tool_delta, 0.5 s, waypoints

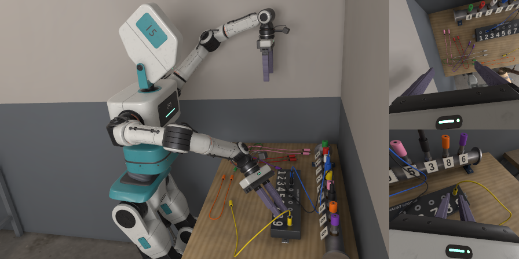R 218 788 1051, 48 71 -52, -73 0 -68, 27. L 292 442 1616, 0 100 0, -31 0 -95, 128. Base. Camera 1659, -4 39 92, 99 11 0

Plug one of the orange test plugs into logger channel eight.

R417472400484452527500 L500500500
